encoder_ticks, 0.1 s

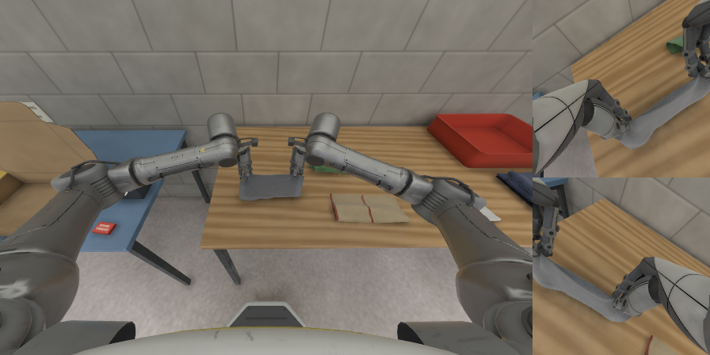R joints 49 43 -51 116 50 -89 70, 604 -111 136, -28 13 -95, 96 7 -27, 0, tips 17 43 134, 26 59 136, 7 58 135, -11 52 131. L joints 56 42 -59 115 51 -85 77, 604 74 135, -28 -12 -95, -96 7 27, 0, tips 17 -42 134, 27 -54 136, 5 -57 136, -11 -47 129. Torso joints 747. Base. Head 0 49. Camera 135 0 643, 66 0 -75, 0 -100 0
2606,2532,1472,3371,2616,1040,2845,0,17,43,134,26,59,136,7,58,135,-11,52,131,2683,2526,1372,3358,2631,1084,2920,0,17,-42,134,27,-54,136,5,-57,136,-11,-47,129,747,0,0,2048,2049,2601

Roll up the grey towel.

2605,2543,1476,3409,2584,1032,2867,0,21,77,117,20,36,126,6,47,130,-11,52,131,2684,2538,1376,3395,2598,1076,2944,0,22,-77,117,19,-32,125,6,-45,130,-11,-46,129,748,0,0,2048,2048,2601
